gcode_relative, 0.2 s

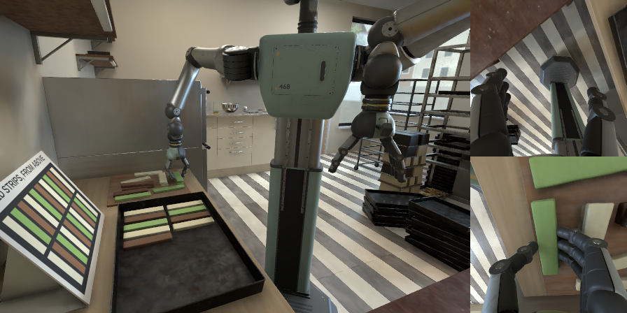R -37 -570 41, 0 1 -100, 61 -80 -1, 31, tips 0 -26 145, 23 22 147, 0 23 147, -23 23 147. L 360 174 276, 0 0 -100, 0 -100 0, 126, tips 0 76 145, 23 -74 147, 0 -74 147, -23 -74 147. Base. Camera 1014 14 472, -93 -25 -27, -27 96 2

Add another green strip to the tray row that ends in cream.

T1 G91 G1 X0.5 Y0.3 Z0.5 A0.0 B0.0 C0.0 S15.3
T1 M100 (thumb) 0.0 1.5 -0.4
T1 M100 (ring) 0.0 -1.0 -0.4
